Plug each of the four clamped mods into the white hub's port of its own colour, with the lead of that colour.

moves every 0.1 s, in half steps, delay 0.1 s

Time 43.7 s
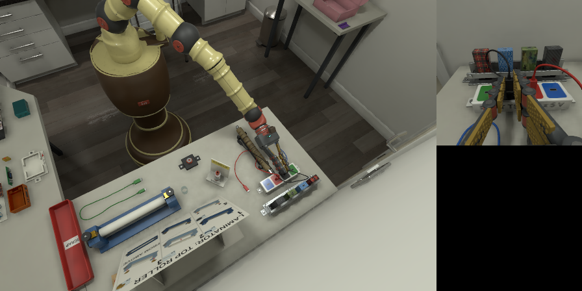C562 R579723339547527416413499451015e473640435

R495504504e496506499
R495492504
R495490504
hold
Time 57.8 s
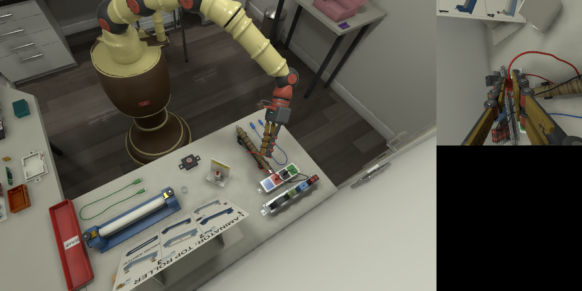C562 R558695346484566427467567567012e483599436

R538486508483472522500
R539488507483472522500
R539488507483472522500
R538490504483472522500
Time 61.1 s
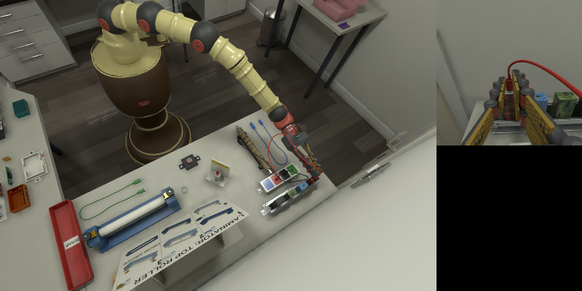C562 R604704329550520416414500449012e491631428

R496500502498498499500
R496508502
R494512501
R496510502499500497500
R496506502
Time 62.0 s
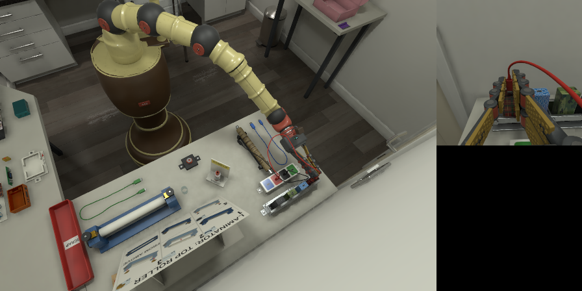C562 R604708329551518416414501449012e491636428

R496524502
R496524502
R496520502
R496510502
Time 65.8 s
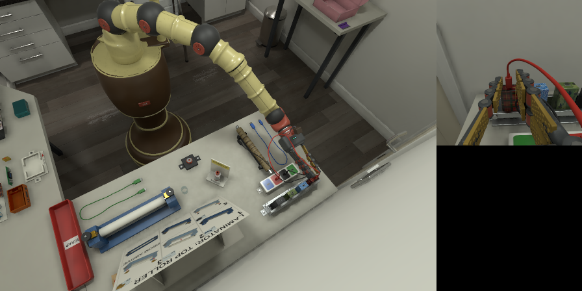C562 R602709334550519416414501449025e491630430

R455472578504518515500
R457466575507526522500
R458468570512528525500
R458478566515528527500
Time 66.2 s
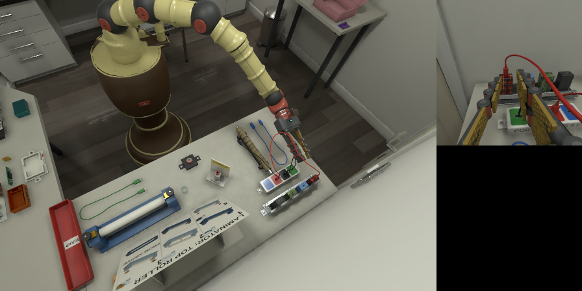C562 R593704349535528411408491461028e492617440

R456488565520526528500
R456496562523524527500
R455498559527520525500
R458498559529518525500
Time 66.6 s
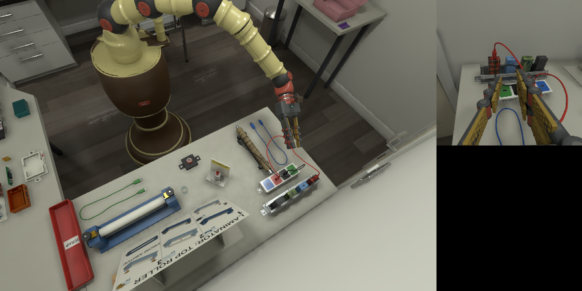C562 R585703362514546412406479473028e492609448

R458498556530516523500
R460500553534514521500
R461502551535512519500
R465500549538508516500
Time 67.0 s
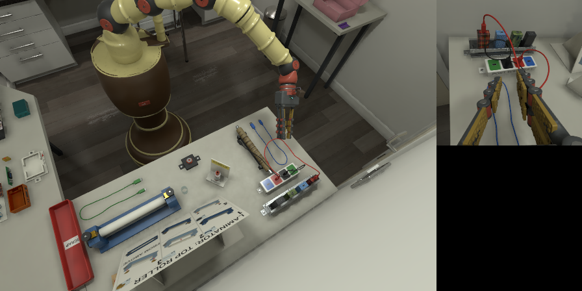C562 R577703372499565424407471476028e491603450

R463500548538506516500
R464498543539506514500
R465500541540504512500
R466502540542502509500
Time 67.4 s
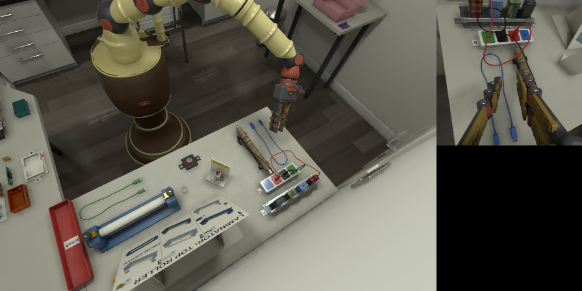C562 R571704381489582444409469472028e488598448

R467502538542502506500
R467502538542500506500
R467506535542498506500
R468510534541498503500
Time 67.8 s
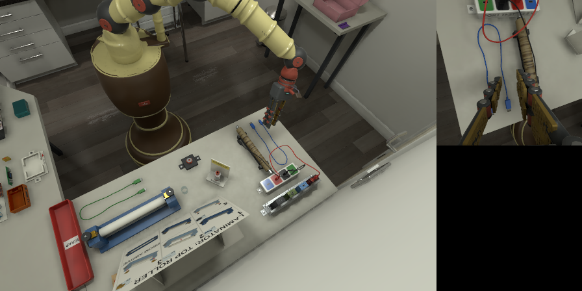C562 R565705389485594469411474463028e485595444

R469514532542498502500
R471518529542498499500
R473522525543498497500
R473528523542500495500
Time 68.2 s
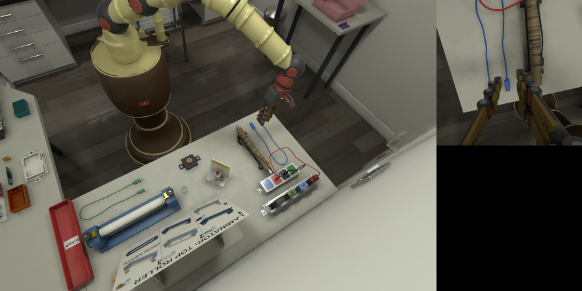C562 R559710395485599496411485456028e482595437

R477532520541500494500
R479536517532500495500
R484534513522500496500
R492520509512500496500
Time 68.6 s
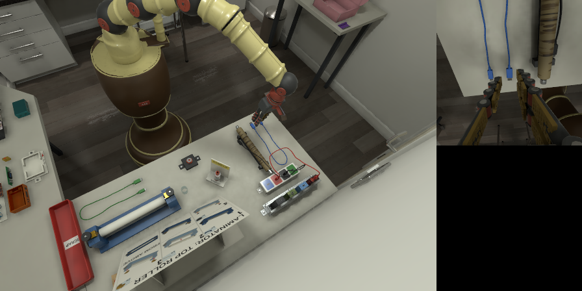C562 R556717398489598518411498454028e481599430

hold
R496496502
hold
hold
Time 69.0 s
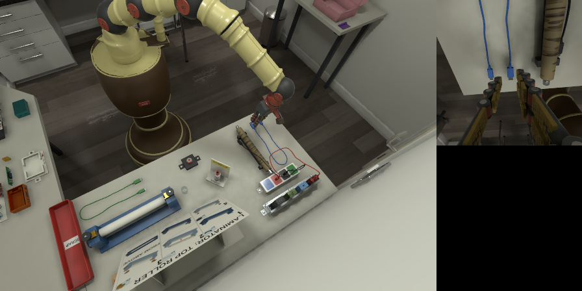C562 R555718398490597520411500454028e481599429

hold
R499498502
R499498502
hold
hold
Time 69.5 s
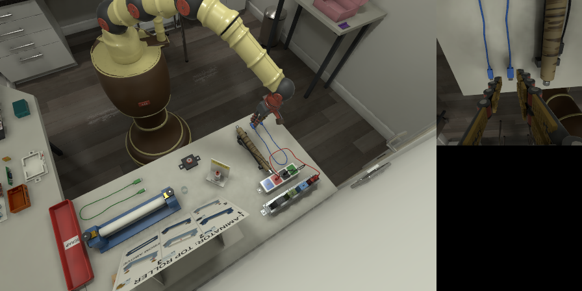C562 R556719398489597520411500454028e481600429

R493522503
R491548506
R490560508
R495546504
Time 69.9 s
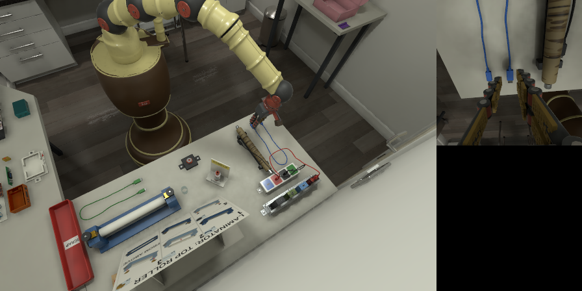C562 R555726399489597520411500454028e482604429

R495532504
R496520502
R496508502
hold
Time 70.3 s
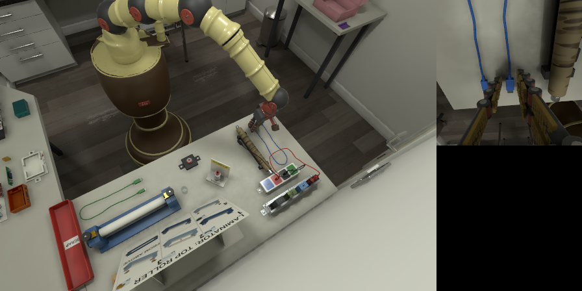C562 R555732399489597520411500454028e483607428

hold
R496500502500500500481
hold
hold
hold
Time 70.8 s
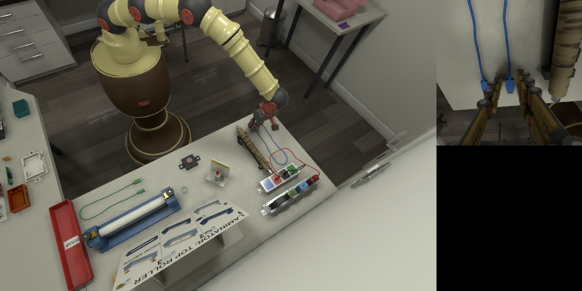C562 R555732399489598519411499454027e483607428

hold
hold
hold
hold
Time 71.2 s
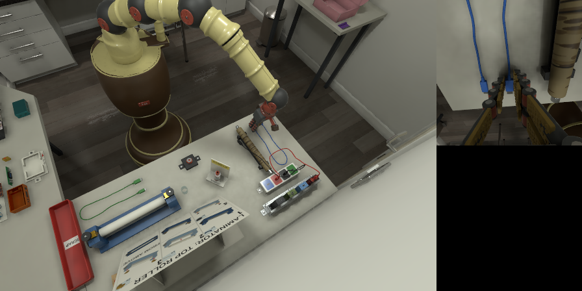C562 R554732399489597520411500454015e483607428

hold
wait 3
R497472501497500501500
R497446501493500503500
R499432502481500507500
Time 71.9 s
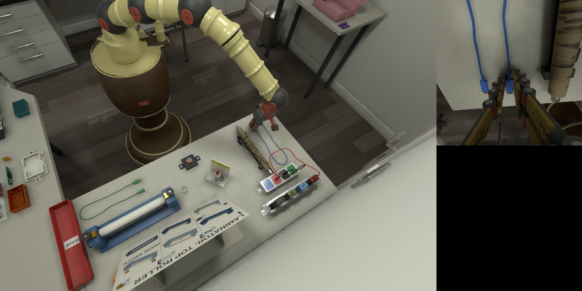C562 R555730399489598519411499454015e482603429

R493442503471498512500
R494450498463498511500
R493452493461498512500
R491456484460498509500
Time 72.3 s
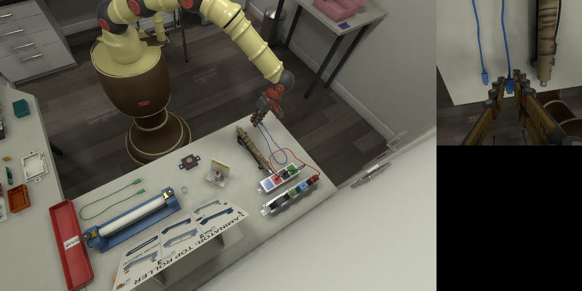C562 R554719399483599498412484455015e482595439

R489460481460500509500
R485466476459500506500
R484468470458500505500
R482472466459500504500
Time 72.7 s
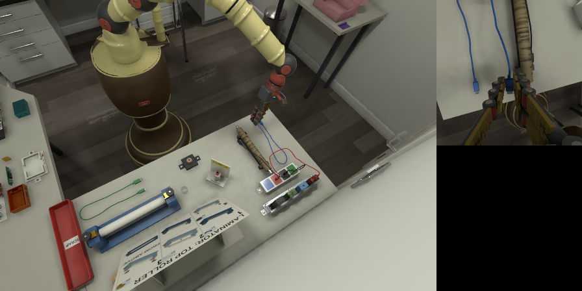C562 R552712394478593472413468462015e482590446

R481478463459500504500
R479486459459498504500
R479488457458496501500
R478488454458496498500
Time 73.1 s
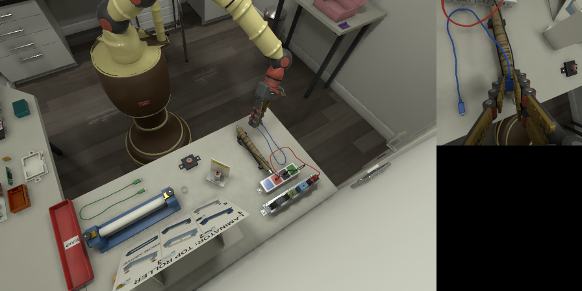C562 R549708386476581447415456472015e483590450

R477490451459494497500
R481492446461492493500
R483492443462490492500
R488492439463486487500
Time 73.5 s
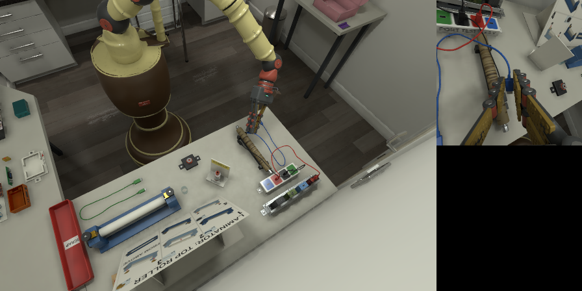C562 R545707376482565426414453480015e482591450

R493494435464484485500
R500494435467482480500
R507494435471480478500
R515496435476478474500
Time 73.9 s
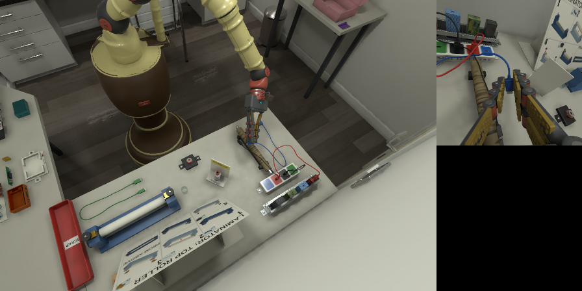C562 R545706363497547412411458481015e481594446

R521498437480478472500
R524500436484476470500
R525500437488474471500
R524502436492474468500
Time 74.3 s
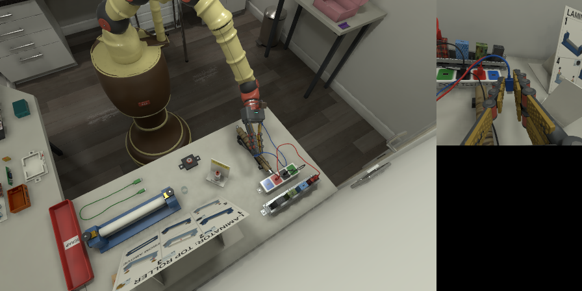C562 R550707349519534408408472471015e479598438

R524504436495474468500
R525510437500474468500
R526514440503474471500
R524524444503480478500
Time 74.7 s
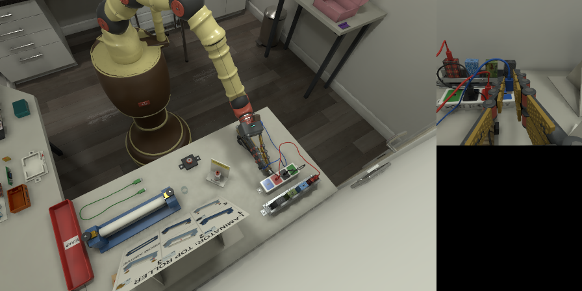C562 R556709336541525412410492456015e475605427

R520536453502488487500
R513540470
R505532489
R498518499
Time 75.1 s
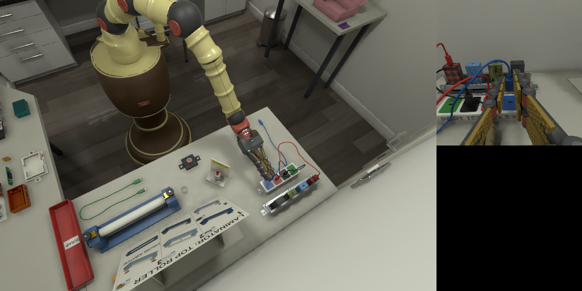C562 R560716328549523416414499450015e476614421

hold
hold
hold
hold
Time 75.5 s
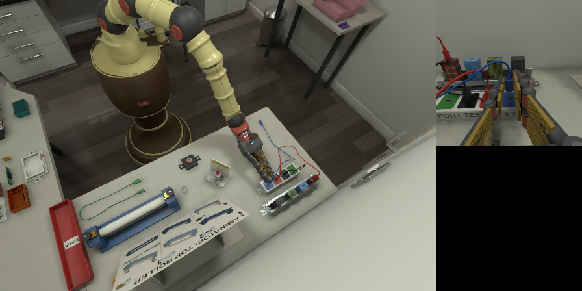C562 R560718328549523416414499450015e476615420

hold
hold
hold
hold
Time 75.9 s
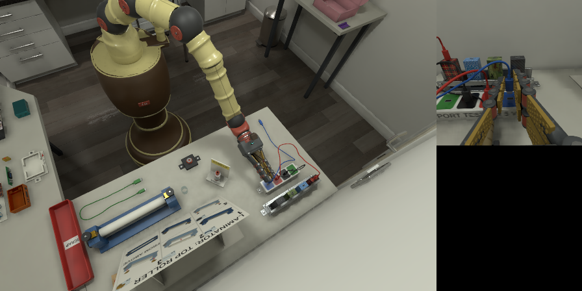C562 R560718328549523416414499450015e476615420

hold
hold
hold
R497502501498498499500
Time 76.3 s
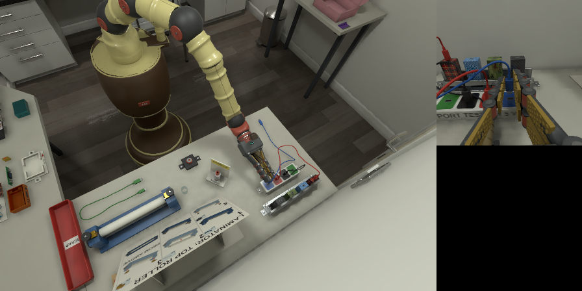C562 R560718328549523416414499450015e476615420

R497510501
R494514501
R497510501498500499500
R497508501
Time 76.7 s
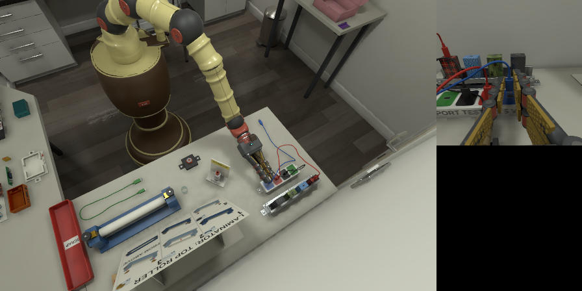C562 R560721328550522416414499449015e476618420

R496506502502500501500
R496504502503500502500
R496506502507500504500
R496510502508500506500
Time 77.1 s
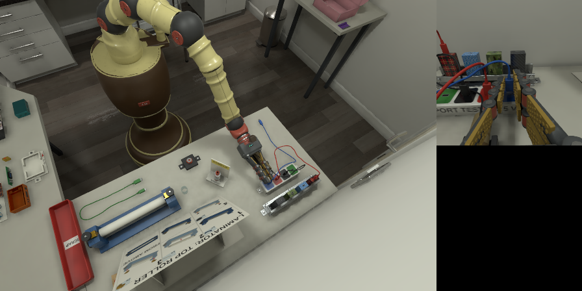C562 R560722328549522416414499449015e477619419

R495516504510500507500
R495522504510500507500
R495526504510500507500
hold
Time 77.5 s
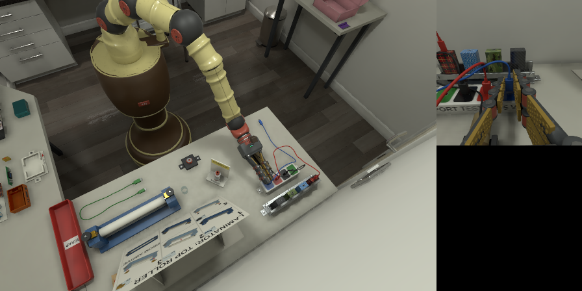C562 R560723327548527417414499449015e477618419

R494522506
R495508504
R495492504
R495490504
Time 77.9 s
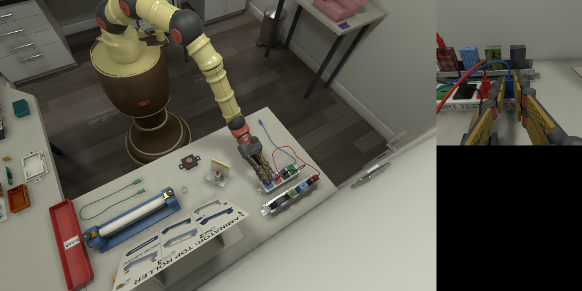C562 R560724327548530417414499449015e476617420

hold
hold
hold
R496494502
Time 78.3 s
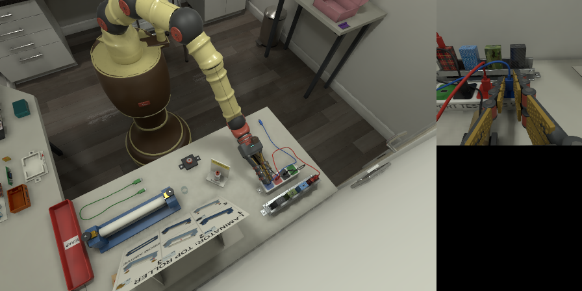C562 R560724328548531418414499449015e476616420

R496496502501500498513
R496498502
hold
hold
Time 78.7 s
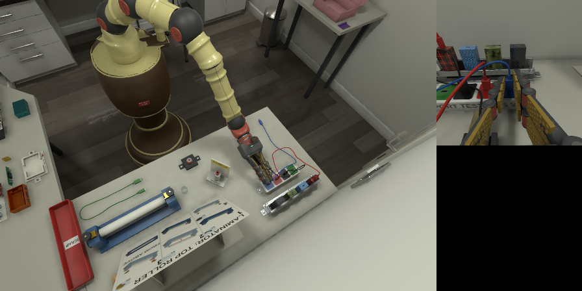C562 R560724328548531418414499449015e476616419

hold
hold
hold
hold
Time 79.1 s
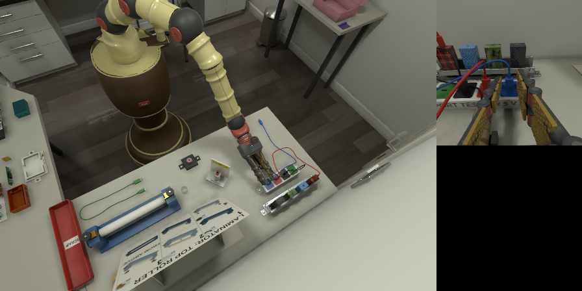C562 R560724328548531418414499449028e476616419

hold
hold
R499494502
hold
hold
R496494502
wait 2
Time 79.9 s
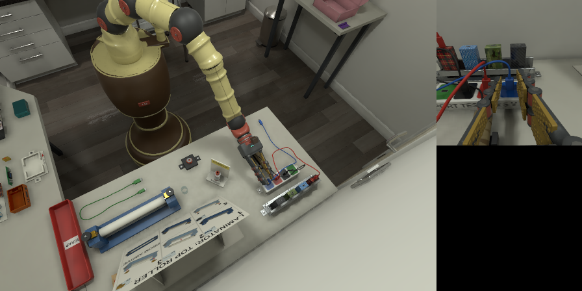C562 R560724328548531418414499449028e476616420

R484494523500500500497
R470490548499500502500
R467486560494506508500
R470482555490514518500
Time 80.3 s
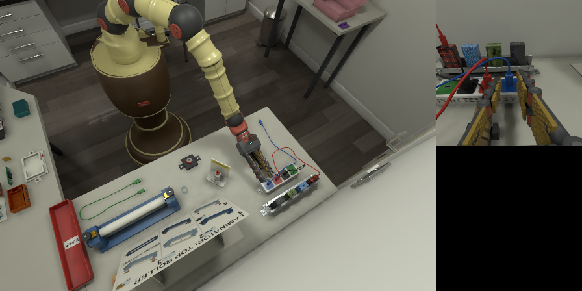C562 R556723334548531418414498449025e476611423

R479486546490520525500
R483484539492522530500
R485480536493526532500
R485474533496528531500
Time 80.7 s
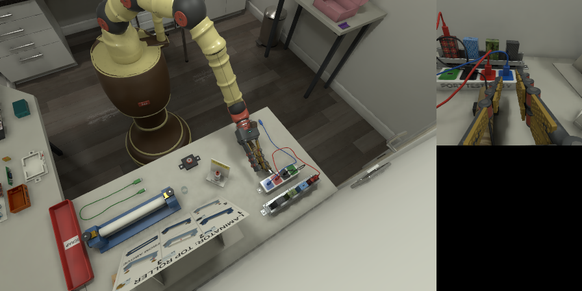C562 R552720343531533411410479461025e481608432

R485470533502528530500
R487468534507528529500
R488470535515528527500
R488474535521526526500
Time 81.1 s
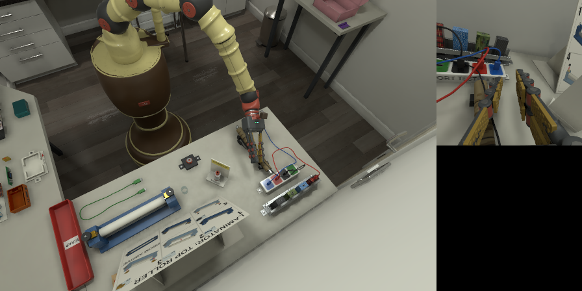C562 R550715349506538408411461478025e485605440

R487476534525524524500
R487480534527522521500
R488484533532518517500
R486488532536516515500
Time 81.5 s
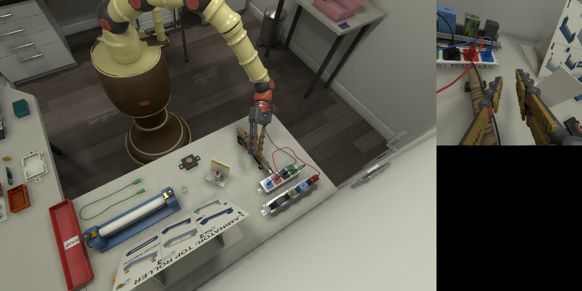C562 R548711356485553417415450484025e485601442

R487488527538512511500
R487490527540510508500
R488488525542506506500
R488490525541504503500
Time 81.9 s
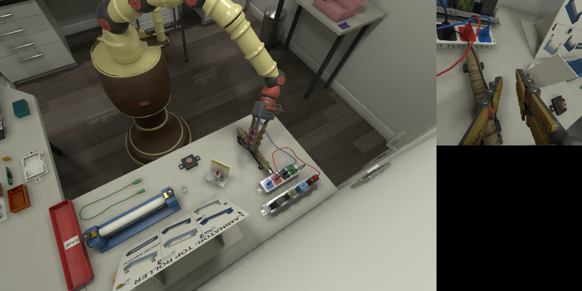C562 R545710362474571435417449477025e483597439

R487492523542504502500
R485494522542502499500
R487496520543500497500
R487498520541498496500
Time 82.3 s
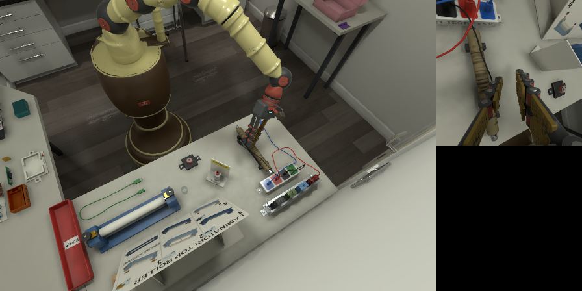C562 R543709366472586458417457465025e479594434

R485500519541498494500
R485502519542496492500
R486502517541496489500
R487506515539496488500
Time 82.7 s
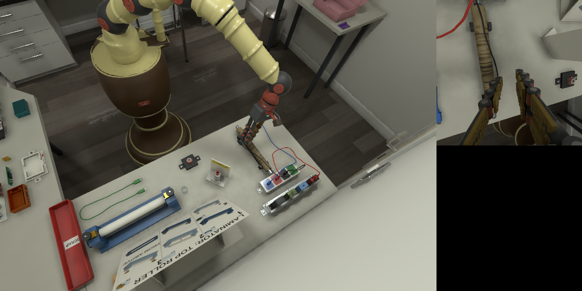C562 R540710370477596484416472453025e475592428

R488510514539494485500
R487514513539494485500
R487518513531496487500
R488522514522498488500
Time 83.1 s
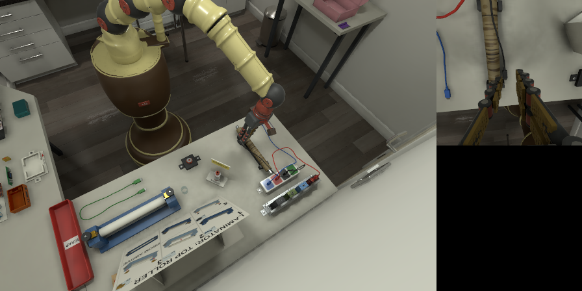C562 R538713373486599509416493445025e471594420

R494514513512498493500
hold
R499494502501500498500
hold
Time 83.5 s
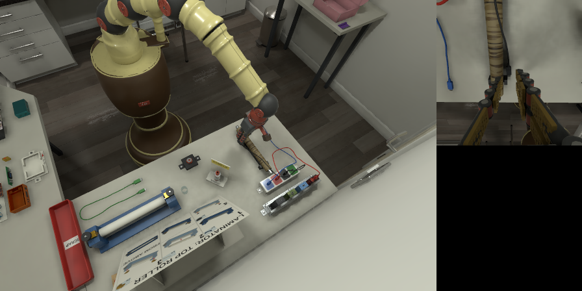C562 R537716374489598515417500444025e471595419

hold
hold
hold
R494502501496516502484
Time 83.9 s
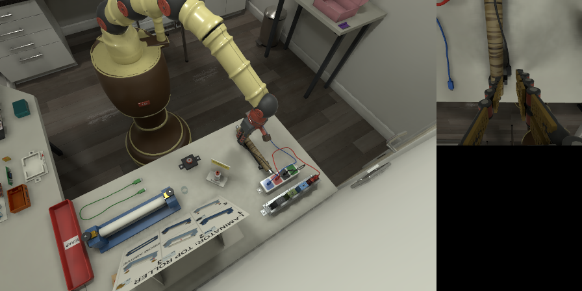C562 R537716374490598516417500444025e471595419

R493506500493532503500
R490510501491540503500
R491508499491540503500
R491508499489538505500
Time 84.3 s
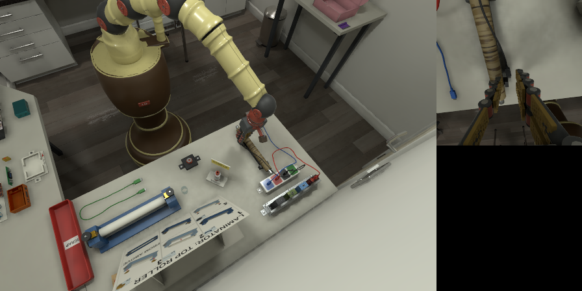C562 R536718374491599513407496464020e470594419

R494510498489538505500
R493510500491538506500
R493510500491540506500
R494508498489540505500
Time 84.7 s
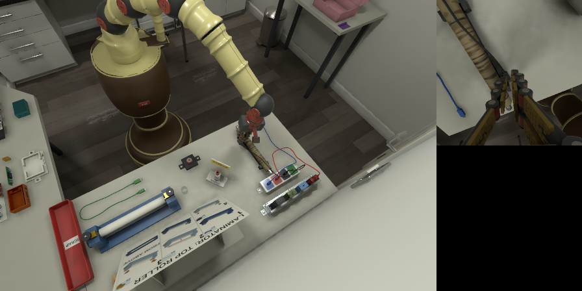C562 R535721373490599510401490491008e471594420

R493510500491538503500
R494510501490538501500
R494512501488538499500
R495512504487538494500
